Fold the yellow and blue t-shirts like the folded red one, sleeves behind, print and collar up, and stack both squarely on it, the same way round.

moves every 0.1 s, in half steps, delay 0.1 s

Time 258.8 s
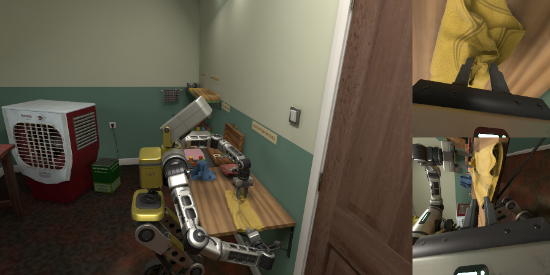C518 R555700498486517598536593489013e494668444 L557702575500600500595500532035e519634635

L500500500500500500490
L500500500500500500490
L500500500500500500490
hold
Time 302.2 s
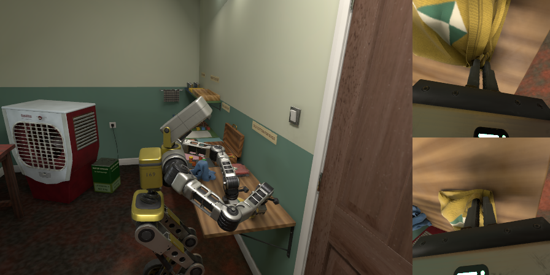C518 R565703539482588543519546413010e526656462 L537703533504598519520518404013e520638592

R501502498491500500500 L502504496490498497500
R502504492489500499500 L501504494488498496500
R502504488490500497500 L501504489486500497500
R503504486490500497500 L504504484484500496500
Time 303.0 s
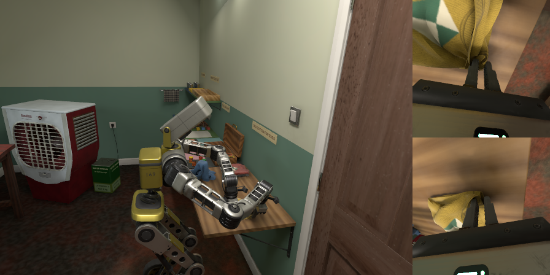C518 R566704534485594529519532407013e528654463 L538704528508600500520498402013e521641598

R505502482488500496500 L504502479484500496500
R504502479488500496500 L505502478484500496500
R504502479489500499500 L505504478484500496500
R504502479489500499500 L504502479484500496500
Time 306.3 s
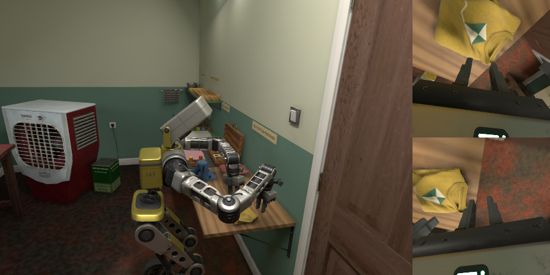C518 R569679510495599509559510420023e524640453 L541681536507598480567481429038e523634617

R495496479503476495500 L502500522498470508500
R494498481503476495500 L503500520500470509500
R492500485502476496503 L503500520500468509503
R490500484501474498500 L505502521498466508500
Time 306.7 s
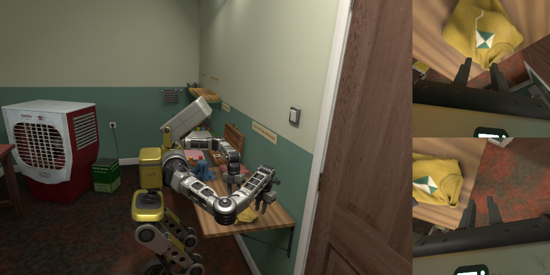C518 R568678505498599510573509432023e520640449 L541681540505598480583485446041e522634621

R488500485501474498500 L505504521499466506500
R484500483500474496500 L504506518502464505500
R481500481500474496500 L504508518502464505500e498512508
R478500482501474498500 L504508518502464505500e498512508
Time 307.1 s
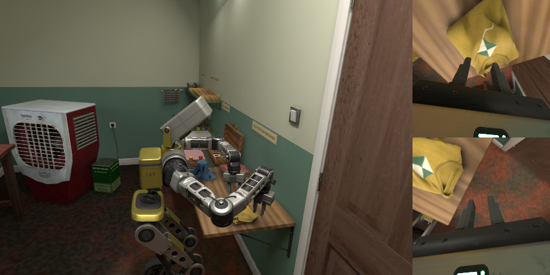C518 R565678502498599510585507447026e517639446 L542682545506598482595489470041e522635624

R477500484501474498503 L504510518501464507500e497504514
R475500483501474498500 L506512519502464505500e497502514
R475500483501474498500 L505514516502464505503e497510510
R474500484501474498500 L504514513502464505500e497508510
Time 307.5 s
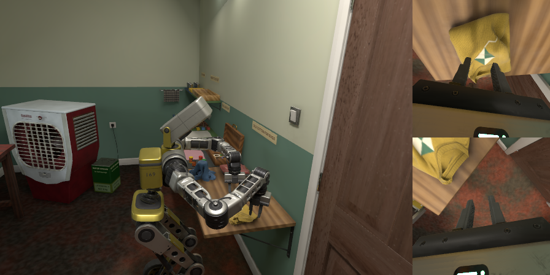C518 R560678498498599511594506465029e512638442 L544684548506599484600493497041e521636626

R475500487499474497500 L503514513500464504500
R477500488499474497500 L503516513500464504500
R478500491501474498500 L502518510501466507500
R481500493501476498500 L502516505502470505500
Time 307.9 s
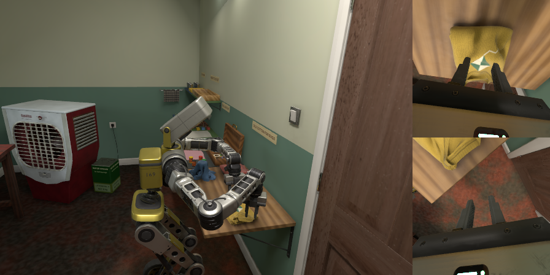C518 R555678495498599510599504484029e507637439 L544687551506599486597498524044e521638628

R485500494501476498500 L500516504500474504500
R486500497501476498500 L499518502501484503500
R486500497498478499500 L499522502
R486502497498478499500 L500522500
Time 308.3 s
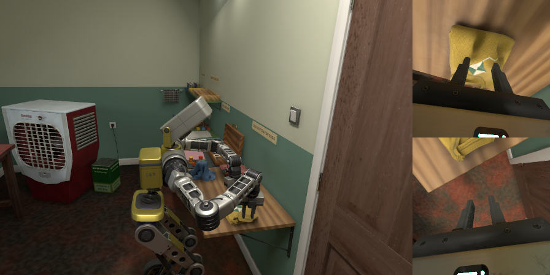C518 R551678494498599510600502502029e504636437 L544691552505599487592500539044e521640628

R488502498500478500500 L501524503
R489502499501478498500 L499526502
R489502499499478497500 L500530500
R489504499498478499500 L500530500
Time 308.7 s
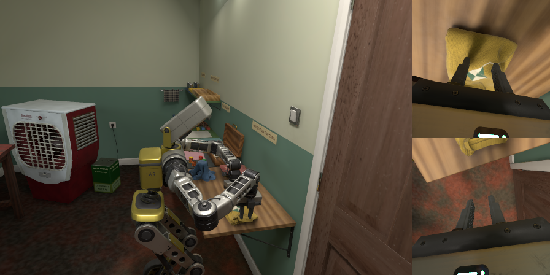C518 R548679494497600509598501521029e502636436 L544697552505599488592500539044e520644628

R490504502500478500500 L500530500
R492502503500480500500 L500528500
R494502503501482498500 L499526502
R496502503501488498500 L500520500
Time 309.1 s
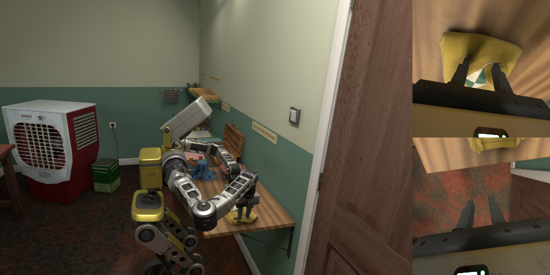C518 R546679494497600508593500536029e501636436 L544703552505599488592500538044e519647628

R497502501500492500500 L500514500
hold
hold
hold
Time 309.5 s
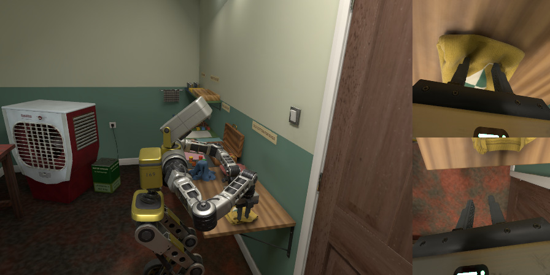C518 R546679494496600508592500539029e501636436 L544705552505599487592500538044e519648628

L500502500500500500503
hold
L500502500500500500508
hold
L500500500500500500511
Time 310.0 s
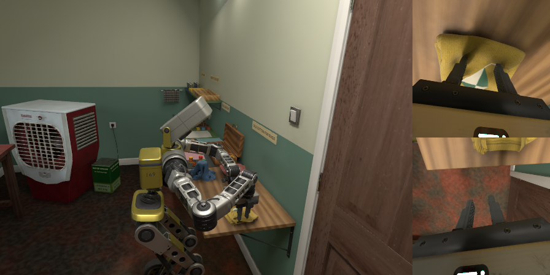C518 R546679494496600508592500539029e501636436 L544705552505599487592500538055e519648628

hold
L500498500498500499506
L500496500
L503486499
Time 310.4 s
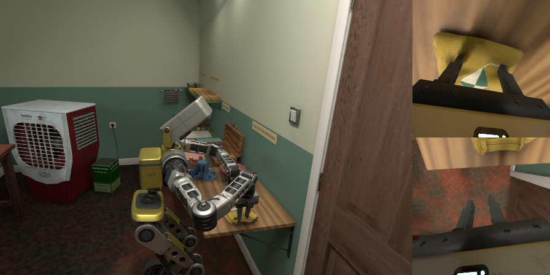C518 R546679494496600508592500539029e501636436 L544705552506599487592500538071e519648628

L504472497
L506464497497500501493
L510462494495500502500
L521460490490500502488
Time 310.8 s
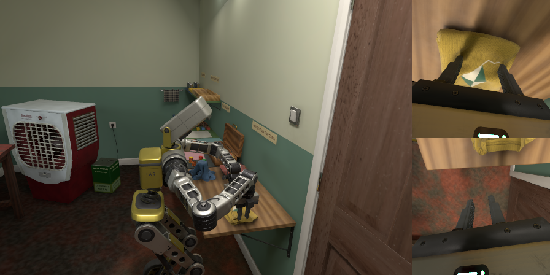C518 R546679494496600508592500539029e501636436 L545699552505599485592501538064e520644628

L528458485487502503500
L535460484487502503493
L540466484487502503500
L540478484487500503493
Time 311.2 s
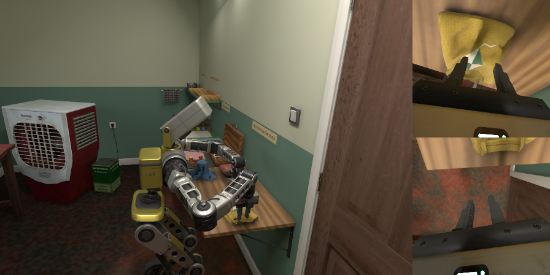C518 R546679494496600508592500539029e501636436 L550691549504597478593505537052e520643628

L537490485487502503500
L532500485487502504494
L534504486485502503500
L531506487486502502495
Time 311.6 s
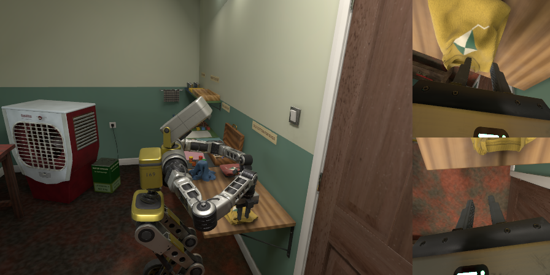C518 R546679494496600508592500539029e501636436 L558688546501595469593511535039e521643625

L528508490488502501500
L522510491493502501500
L517508493495502502500
L509506496496500500500
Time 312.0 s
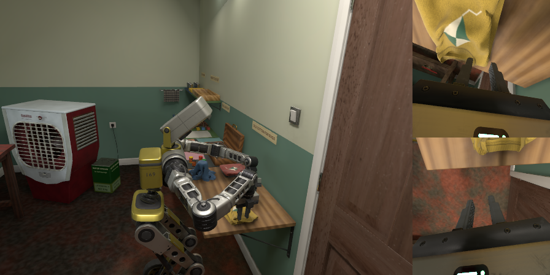C518 R546679494496600508592500539029e501636436 L564690544499592461593515533034e521645622

hold
L502502501500500500497
L500500500500500500497
hold
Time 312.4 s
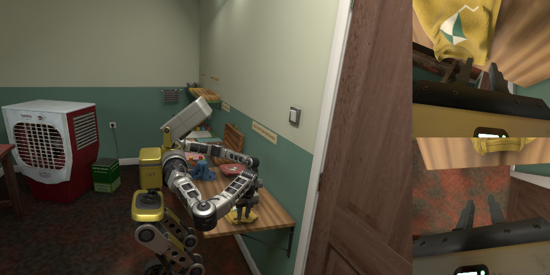C518 R546679494496600508592500539029e501636436 L566691543498591459593516532032e521646621

hold
hold
R494500508497500496500 L501502498
R486500518495498493500 L500502496
